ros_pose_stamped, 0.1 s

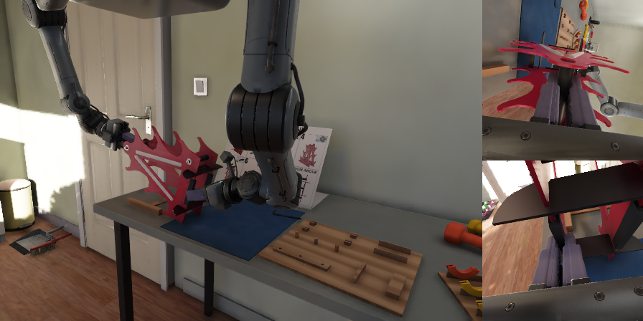R 198 67 101, 0 95 -30, 100 0 0, 9. L 244 344 194, 19 -93 -31, -1 -32 95, 14. Base. Camera -415 -477 400, 82 52 -24, 54 -84 4
right_pose: {position: {x: 0.1985, y: 0.0673, z: 0.1006}, orientation: {x: -0.572, y: -0.568, z: -0.418, w: 0.419}}
right_gripper: {position: 0.0088}
left_pose: {position: {x: 0.2439, y: 0.3436, z: 0.1942}, orientation: {x: 0.809, y: 0.053, z: 0.080, w: 0.580}}
left_gripper: {position: 0.0145}
base: {forward: 0.0000, left: 0.0000, turn_left: 0.000}

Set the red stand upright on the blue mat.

right_pose: {position: {x: 0.2003, y: 0.0752, z: 0.1054}, orientation: {x: -0.565, y: -0.566, z: -0.424, w: 0.425}}
right_gripper: {position: 0.0000}
left_pose: {position: {x: 0.2424, y: 0.3275, z: 0.1931}, orientation: {x: 0.804, y: 0.054, z: 0.077, w: 0.587}}
left_gripper: {position: 0.0000}
